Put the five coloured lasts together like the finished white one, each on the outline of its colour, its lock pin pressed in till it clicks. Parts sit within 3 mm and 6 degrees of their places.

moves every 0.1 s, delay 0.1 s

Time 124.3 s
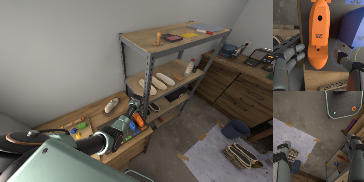C546 R576681236509600497414510549126t500425646i512574647m488574647e549610162 L501689364499600504414501448067t500543645i512459646m488459647e469617292

L453482496499499501500
L442490495
L438496494
L436499490498500501500
L437499486
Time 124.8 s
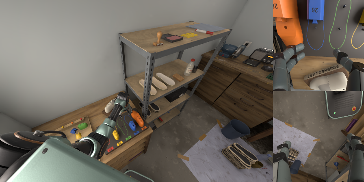C546 R576681236509600497414510549126t500425646i512574647m488574647e549610162 L474682362498600503415500448067t500543645i512459646m488459647e451623286

L438499484
L437499482499499501500
L438499481
L438500479499500501500
L440500479499500501500
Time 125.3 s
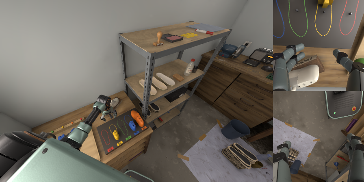C546 R577681237509600497414510549126t500425646i512574647m488574647e549610163 L441682354497600501415498447067t500543645i512459646m488459647e420621279

L439499479498499501500
L441499479
L439499478
L441499478499500501500
L440499477
